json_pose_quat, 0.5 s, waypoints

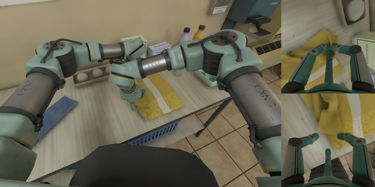R 472 68 950, 29 -10 -95, -39 -92 -2, 56, tips 0 -36 147, 31 18 147, -31 18 147. L 639 137 950, 26 29 -92, 75 54 39, 6, tips 0 19 143, 5 3 146, -9 0 146. Base. Head 5 50. Camera 104 8 1451, 64 5 -77, 9 -100 0
{"right": {"position": [0.472, 0.068, 0.950], "rotation": [0.021, 0.968, -0.196, 0.153], "gripper": 0.056, "thumb": [0.000, -0.036, 0.147], "index": [0.031, 0.018, 0.147], "middle": [-0.031, 0.018, 0.147]}, "left": {"position": [0.639, 0.137, 0.950], "rotation": [0.054, 0.438, 0.876, 0.193], "gripper": 0.006, "thumb": [0.000, 0.019, 0.143], "index": [0.005, 0.003, 0.146], "middle": [-0.009, 0.000, 0.146]}, "base": [0.000, 0.000, 0.000], "head": [0.086, 0.873]}

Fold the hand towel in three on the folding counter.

{"right": {"position": [0.482, 0.080, 0.945], "rotation": [0.105, 0.980, -0.014, 0.167]}, "left": {"rotation": [0.054, 0.438, 0.876, 0.194], "gripper": 0.031, "thumb": [0.000, -0.002, 0.132], "index": [-0.032, 0.018, 0.111], "middle": [0.027, 0.016, 0.114]}}
